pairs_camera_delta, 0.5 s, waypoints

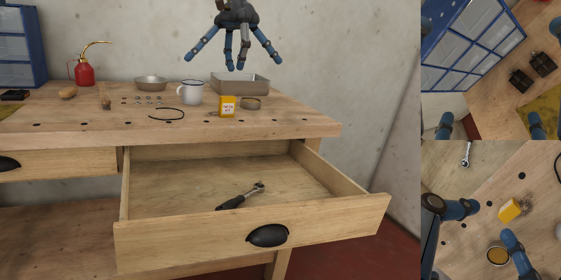R 76 -228 804, 0 98 20, -28 -19 94, 50, tips 0 -35 179, 146 0 158, 0 34 179, -146 0 158. L -716 -402 743, -22 29 93, 97 -3 24, 195, tips 0 110 179, 110 0 179, 0 -110 179, -110 0 179. Camera 452, 7 -91 -41

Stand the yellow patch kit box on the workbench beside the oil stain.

done
